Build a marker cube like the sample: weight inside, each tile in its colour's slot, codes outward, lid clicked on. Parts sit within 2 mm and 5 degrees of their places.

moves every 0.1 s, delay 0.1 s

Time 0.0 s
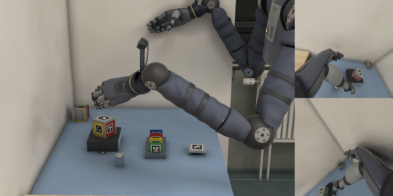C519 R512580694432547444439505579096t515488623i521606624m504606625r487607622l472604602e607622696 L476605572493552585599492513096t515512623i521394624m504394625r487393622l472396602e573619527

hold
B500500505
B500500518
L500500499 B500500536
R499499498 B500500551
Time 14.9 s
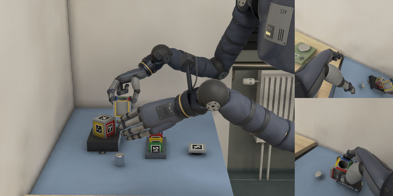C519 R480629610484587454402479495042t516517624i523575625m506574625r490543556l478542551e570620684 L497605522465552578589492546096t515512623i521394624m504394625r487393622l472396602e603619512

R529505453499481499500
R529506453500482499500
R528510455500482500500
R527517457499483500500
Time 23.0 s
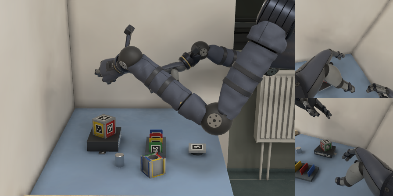C519 R514636662475587458403479516063t515508624i523586625m506586625r490540566l479539560e624621700 L475606626525555580596492474091t515507624i524403626m506399625r490459567l479461560e549619551

L499519483482519508500t500487500i500510499m500512500
L499521481481521510500t500487500i500511500m500512500
L500521481481522511500t500488500i500512500m500512500
L501521481482522513500t500494500i500505500m500506500
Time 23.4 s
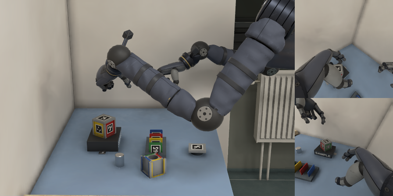C519 R514636662475587458403479516063t515508624i523586625m506586625r490540566l479539560e624621700 L475616617537579549584494447056t515489624i524419625m506417625r490460566l479461560e540611542

L502521481483522515500t500496500i500504500m500505500
L503522481484522516500t500501500i500501500m501500500
L503522481486522517500t500494500i500504500m500504500r500500499l500500499
L503523480487522518500t500498500i500501500m500502500r500500499
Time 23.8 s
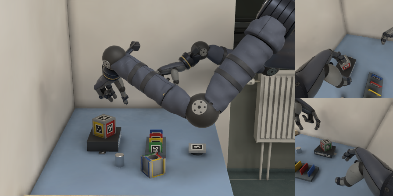C519 R514636662475587458403479516063t515508624i523586625m506586625r490540566l479539560e624621700 L476625609530593522567496426050t515486624i524422625m506420625r490460566l479461560e537607538

L503523480488521519500t500493499i500504499m500504499
L504523480490521520500t500501500i500499500m500501500r500500501
L505524479491521520500r500500501
L505524478493521521500l500500501
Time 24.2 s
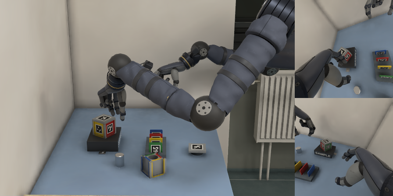C519 R514636662475587458403479515063t515508624i523586625m506586625r490540566l479539560e624621700 L476635599505600500542498409042t515482624i524424625m506423625r490460566l479461559e540606530

L505524478495521521500
L505526478496521522500
L504527478498521522500
L504527480499518519500
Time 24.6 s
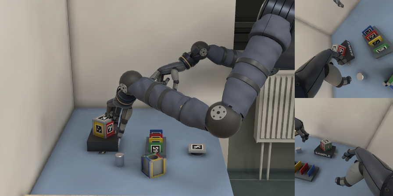C519 R514636662475587458403479515063t515508624i523586625m506586625r490540566l479539560e624621700 L477648589468595497508500400045t515483624i524423625m506423625r490460567l479461560e551606516

L503526484500514515500
L501519490500508509500
L500509495500503504500
hold
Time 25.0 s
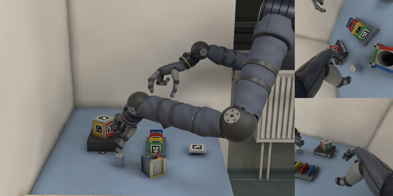C519 R514636662475587458403479515063t515508624i523586625m506586625r490540566l479539560e624621700 L477655584455589502495500400045t515483624i524423625m506423625r490460567l479461560e556606511

hold
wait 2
L500500501
L500500502
hold
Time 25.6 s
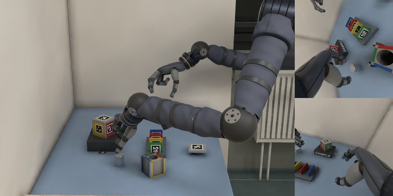C519 R514636662475587458403479515063t515508624i523586625m506586625r490540566l479539560e624621700 L477655584454589502495500400045t515483624i524423625m506423625r490460567l479461560e557606511

hold
L501501500
L501511500e503506505
L500521500t500495500i500504500m500504500
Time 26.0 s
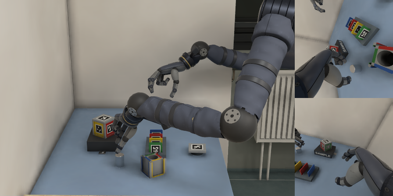C519 R514636662475587458403479515063t515508624i523586625m506586625r490540566l479539560e624621700 L477656585454589502495500400045t515483624i524423625m506423625r490460567l479461560e557606511

L500523501501501500500i500505500m500505500
L500517501t500495500i500505500m500505500
L500509500500500500500t500495500i500505500m500505500
L500503500t500496500i500505500m500505500
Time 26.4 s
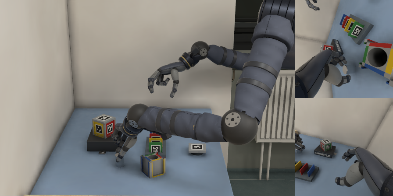C519 R514636662475587458403479516063t515508624i523586625m506586625r490540566l479539560e624621700 L477664585455589503494501400035t515479624i524428625m506428625r490460567l479461560e558609514

Lt500496500i500505500m500505500
Lt500496500i500505500m500505500
Lt500495500i500505500m500505500
Lt499500500i500500499m500502500
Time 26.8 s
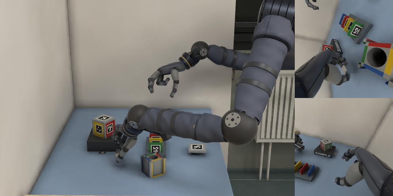C519 R514636662475587458403479516063t515508624i523586625m506586625r490540566l479539560e624621700 L477664585455589503494500400026t515475625i524433626m506434626r490460567l479461560e558609514

Lt500493498i499503499m500502499r500500499l500500499
Lt501486496i499506498m500505497r500500497l501500497
Lt502482495i499509498m500508497
Lm500508497r500500497l501500497
Li499509498m500508497r500500497l501500497
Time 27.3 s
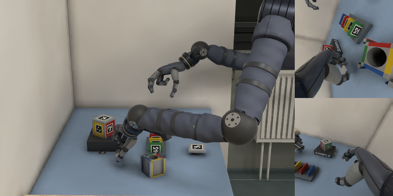C519 R514636662475587458403479515063t515508624i523586625m506586625r490540566l479539560e624621700 L477664585455589503494500400023t515473624i524434625m506435625r490460564l479461557e558609514

Lr500500497
Lr500500497l500500498
Lr500500497l500500498
L501498500
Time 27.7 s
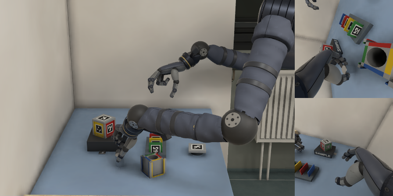C519 R514636662475587458403479515063t515508624i523586625m506586625r490540566l479539560e624621700 L477664585455589503494500400023t515473624i524434625m506435625r491460560l479461554e558609514

L502487499r500499497l500499498
L504474498
L513463494
L524458489r499499499l500499499
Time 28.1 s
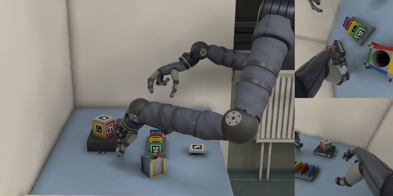C519 R514636662475587458403480515063t515508624i523586625m506586625r490540566l479539560e624621700 L480655584455589503494500400023t516473624i524434625m506435625r491459557l479460552e559606509

L534462485e519478468
L540470482e525477467
L545482481r500499499l500499499
L544493481
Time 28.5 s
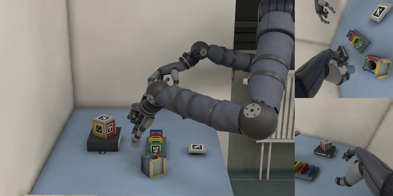C519 R514636662475587458403479515063t515508624i523586625m506586625r490540566l479539560e624621700 L496642576454589503494500400023t516473624i524434625m506435625r490458557l478459551e569596495

L531508487
L516519493
L505516498
hold
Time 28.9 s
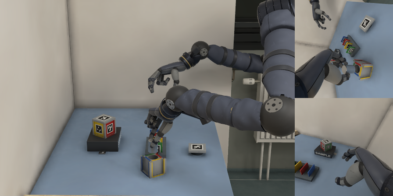C519 R514636662475587458403479515063t515508624i523586625m506586625r490540566l479539560e624621700 L505647573455589503494500400023t516473624i524434625m506435625r490458556l478458551e576593491

L500500500
hold
hold
hold
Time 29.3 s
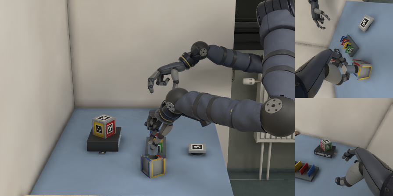C519 R514636662475587458403479516063t515508624i523586625m506586625r490540566l479539560e624621700 L505648573455589503494500400023t516473624i524434625m506435625r490458556l478458551e577593491

L500499499502500499500
L500500499503500499500
L501504499
L501508500
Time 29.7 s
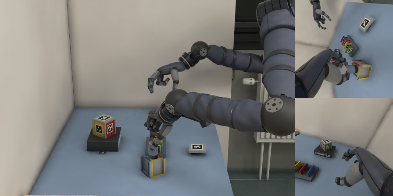C519 R514636662475587458403479515063t515508624i523586625m506586625r490540566l479539560e624621700 L505648572456589505494503400023t516473624i524434625m506435625r490458556l478458551e577593491

L501509501
L500507501
L500506500
L501507500
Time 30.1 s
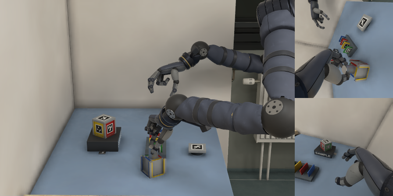C519 R514636662475587458403479516063t515508624i523586625m506586625r490540566l479539560e624621700 L505652572456589505494503400023t516473624i524434625m506435625r490458556l478458551e578594492

L501508500
L500507500
hold
hold
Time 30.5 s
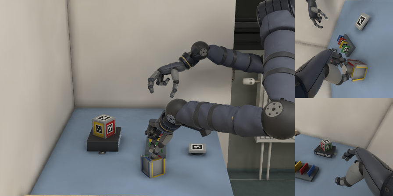C519 R514636662475587458403479515063t515508624i523586625m506586625r490540566l479539560e624621700 L505655572456589505495503400023t516473624i524434625m506435625r490458556l478458551e578595492

hold
L501500500
hold
L501500499
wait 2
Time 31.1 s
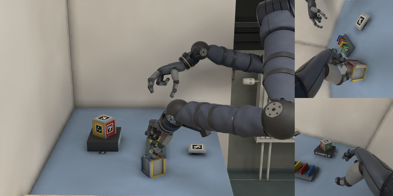C519 R514636662475587458403479515063t515508624i523586625m506586625r490540566l479539560e624621700 L505655572456589505494503400023t516473624i524434625m506435625r490458556l478458551e578595493

hold
Lt500488497i498507498m500506498r500499500
Lt500491498i499506499m500504499
Lt500493499i499505499
L500500500t500495499i499503499m500503499
Lt500498499i500501499m500501499
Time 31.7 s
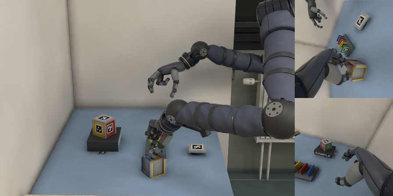C519 R514636662475587458403479516063t515508624i523586625m506586625r490540566l479539560e624621700 L505655572456589505494503400024t516474625i524434626m507435626r490457556l478458550e578595492

Lt500500499i500499500m500499500
Lt500501500i500498500m500498500
Lt500503500i500497500m500497500
Lt500507500i500493500m500492500r500502503l501502502
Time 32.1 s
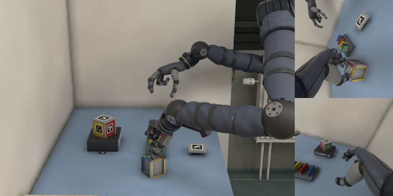C519 R514636662475587458403479515063t515508624i523586625m506586625r490540566l479539560e624621700 L505655572455589505494503400026t516475624i524433625m507433625r490457556l478458550e578595492

Lr500503504l500502505
Lr500502506l500501504
Lt499501500l500501506
Lr500500503
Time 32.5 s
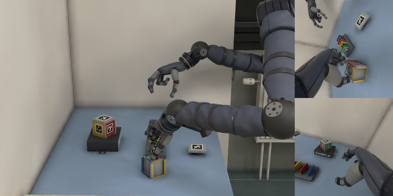C519 R514636662475587458403479515063t515508624i523586625m506586625r490540566l479539560e624621700 L505655572455589505494503400039t516481624i524426625m507426625r490460562l478460556e578595492

Lr500500502l501501504
Lr500500502
Lr500500502
Lr500500502
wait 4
L500499500
hold
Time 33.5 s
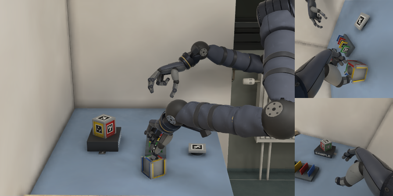C519 R514636662475587458403479515063t515508624i523586625m506586625r490540566l479539560e624621700 L505655572455589505494503400039t515481624i524426625m507426625r490460566l479461560e578595492

hold
hold
L500488501e500498499
L500477504t500496500i500505500m500505500e498496498
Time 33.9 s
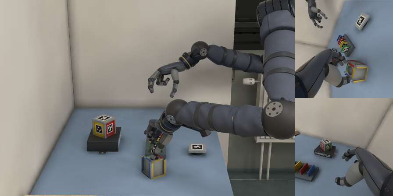C519 R514636662475587458403479515063t515508624i523586625m506586625r490540566l479539560e624621700 L505655572456589505494503400039t515481624i524426625m507426625r490460566l479461560e578595492

L500474518500500498500t500488500i500512500m500512500
L501478534499500497500i500512500m500512500
L501486545499499497500t500491501i500506500m500506500
L502494550499499496500t500497501i499503500m500503500
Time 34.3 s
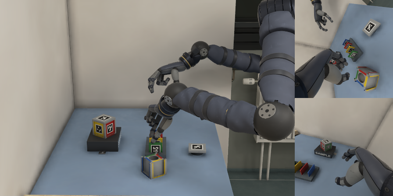C519 R514636662475587458403479515063t515508624i523586625m506586625r490540566l479539560e624621700 L505645582458591504495502400018t515470624i524437626m507437626r490460566l479461560e574597495

L502499552499500496500t500501500e481535543
L502501551500500496500t500499500i500501500
L503502551500500496500
L503503551499500496500
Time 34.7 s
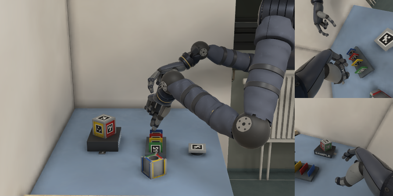C519 R514636662475587458403479516063t515508624i523586625m506586625r490540566l479539560e624621700 L506645604463593503496502400015t515469625i524439626m507439626r490460566l479461560e566611512

L502506550499499496500
L502511546500499496500
L502516534
L501517520500500499500
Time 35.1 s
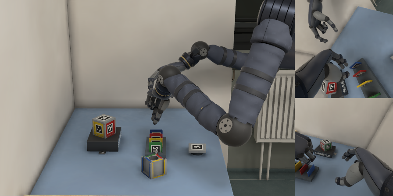C519 R514636662475587458403479516063t515508624i523586625m506586625r490540566l479539560e624621700 L507649624469595501497500400014t515468625i524439626m507439626r490460566l479461560e559619532

L501512508
hold
hold
hold
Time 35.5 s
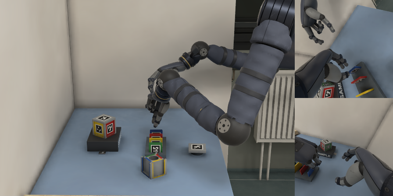C519 R514636662475587458403479515063t515508624i523586625m506586625r490540566l479539560e624621700 L508653627469595501497500400014t515468625i524439626m507439626r490460566l479461560e559621537

L500510500e505503501
L501519499t500494500i500505500m500505500e508504501
L501521499500501500500i500506500m500506500
L500516499t500493500i500506500m500506500
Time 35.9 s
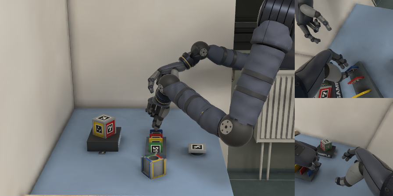C519 R514636662475587458403479516063t515508624i523586625m506586625r490540566l479539560e624621700 L508659627469595501496500400006t515464625i524442626m507443626r490460566l479461560e561622537

L500509499t500493499i500507499m500506499
Lt500496499i499503499m500502499
L500501500t501492497i499503498m499503498r500500499l500499499
Lt501488495i498505498m499505497r500500497l500500497
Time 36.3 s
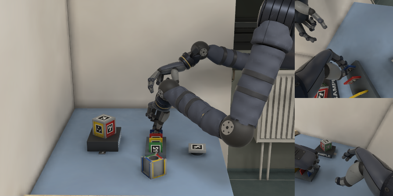C519 R514636662475587458403479516063t515508624i523586625m506586625r490540566l479539560e624621700 L508661627469595502496500400001t515461625i524446626m507445626r490460566l479461560e562622536

Lt502487495l501500497
Lt502488496r500500497l501500497
Li499506498r500500497l501499497
hold
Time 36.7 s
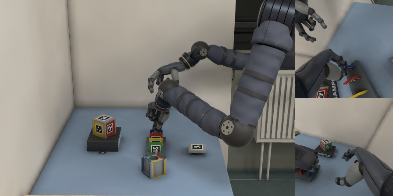C519 R514636662475587458403479515063t515508624i523586625m506586625r490540566l479539560e624621700 L508661627469595502496500400000t515460624i524446626m506446625r491460562l479461556e562622537

L500498500r500500497l500500498
L500490500r500500497l500500498
L500479500
L500465499
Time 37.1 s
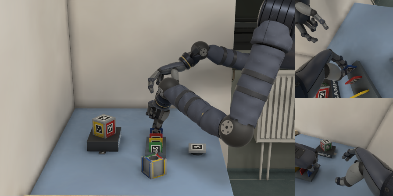C519 R514636662475587458403479516063t515508624i523586625m506586625r490540566l479539560e624621700 L508657627469595502496500400000t515460624i524446625m506446625r491460558l479460553e561621536

L500457495500502500500r499499498l500499499
L497462479500510502500e486486479
L495474461500518504500e489478460
L493486448501523504500t501489496r500498499l500499499e493471449
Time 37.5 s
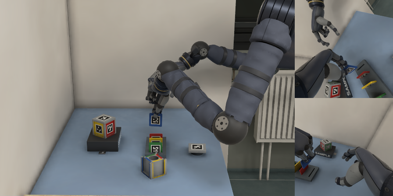C519 R514636662475587458403479516063t515508624i523586625m506586625r490540566l479539560e624621700 L507643621467594505486500401000t515460624i524446625m506445625r490459557l479459552e556618533

L492494444502526504500e498468448
L492498443502526505500e501467453
L491499444502526505500e503469460
L491499444503526504500e503472468
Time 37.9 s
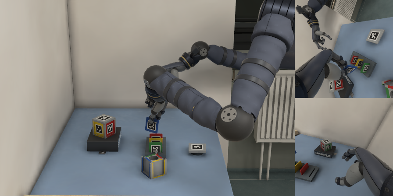C519 R514636661475587458403479515063t515508624i523586625m506586625r490540566l479539560e624621700 L504640599465592519452500413000t515460624i524446625m506446625r490458556l478459551e555605512

L491500444504526504500e503476476
L490504445504526504500
L491509447504525503500
L493515460503519502500
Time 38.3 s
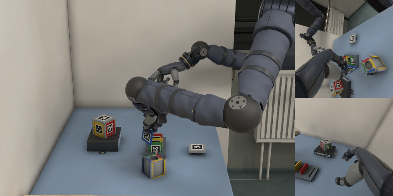C519 R514636662475587458403479515063t515508624i523586625m506586625r490540566l479539560e624621700 L500640574471587539420500440000t515460624i524446625m506445625r490458556l478459551e556594500

L496519476502511501500
L498514490500505500500
hold
hold
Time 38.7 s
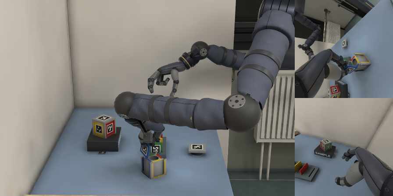C519 R514636662475587458403479516063t515508624i523586625m506586625r490540566l479539560e624621700 L499646567475586544414501449000t515460624i524446625m506445625r490458556l478459551e556594500

hold
L500500499500500498500
L500501499501500495500
L500507500
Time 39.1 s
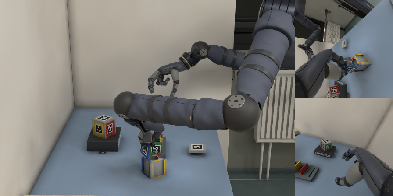C519 R514636662475587458403479515063t515508624i523586625m506586625r490540566l479539560e624621700 L499646567478587544414504449000t515460624i524446625m506445625r490458556l478459551e555595501

L500512500
L502509500
L504503499
L505500497
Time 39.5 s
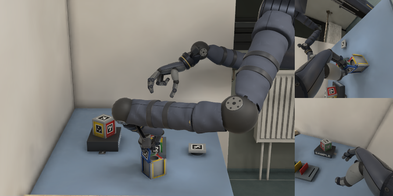C519 R514636662475587458403479515063t515508624i523586625m506586625r490540566l479539560e624621700 L499649567479587544414505449000t515460624i524446625m506445625r490458556l478459551e555596502

L504500495499501499500
L502500499495502497500
L498501504491503494500
L496502506488502493500
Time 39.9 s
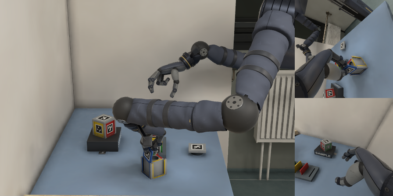C519 R514636662475587458403479515063t515508624i523586625m506586625r490540566l479539560e624621700 L501649566482590540413505450000t515460624i524446625m506446625r490458556l478459551e555595502

L495503506488501494500
L497505504492499496500
L499508501497497498500
L500512500
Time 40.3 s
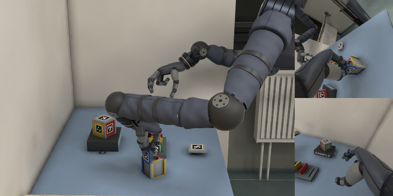C519 R514636662475587458403479516063t515508624i523586625m506586625r490540566l479539560e624621700 L499651568490596528414505450000t515460624i524446626m506446625r490458556l478459551e548596507

L500514500
L499509500500499501500
hold
L500500500500500500500
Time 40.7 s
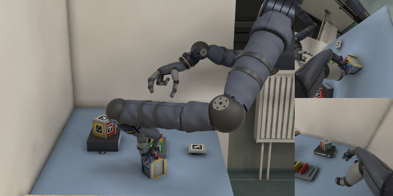C519 R514636662475587458403479515063t515508624i523586625m506586625r490540566l479539560e624621700 L499656568489596527415505448000t515460624i524446626m506446625r490458556l478459551e548598509

hold
hold
Lt502492497i499505498m500504498
Lt501497499i500502499m500501499
Lt500501500i500499500m500499500
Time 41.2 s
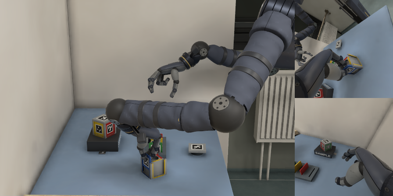C519 R514636662475587458403479515063t515508624i523586625m506586625r490540566l479539560e624621700 L499656568489596527415505448000t515461624i524446625m507446625r490458556l478459551e548598509

Lt500502500i500498500m500498500
Lt500503500i500496500m500497500
Lt500504500i500495500m500496500
Lt500505500i500495500m500495500r500500503l500500503
